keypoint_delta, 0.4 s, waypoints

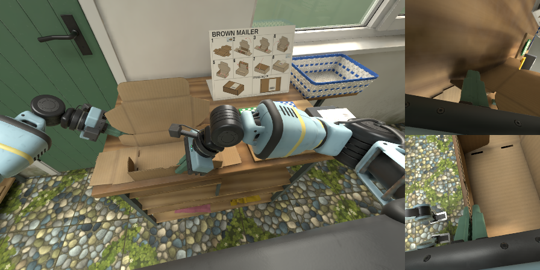R -68 425 222, -57 82 -6, -17 -4 99, 3. L -276 435 360, 76 64 11, 63 -77 10, 0. Base. Head -10 50. Camera 473, 0 77 64, 100 0 0

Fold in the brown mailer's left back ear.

R500500500498500503500500494 L508500438500497517494504520 B500500500 E501499
